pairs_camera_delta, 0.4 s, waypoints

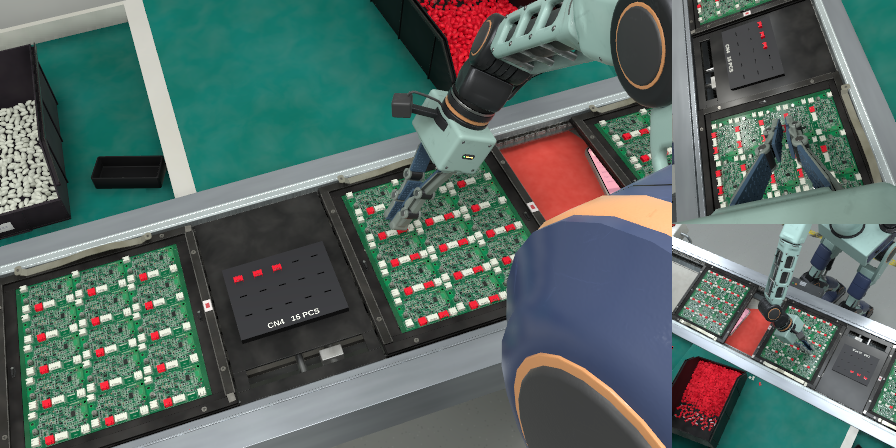R 91 -15 1048, -39 68 62, -30 -73 61, 8. Base. Camera 898, -6 -62 -78

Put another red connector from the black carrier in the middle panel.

position x=+90 y=-27 z=+16 rotation rx=-0.6 ry=-1.1 rz=+0.9 grip=-2
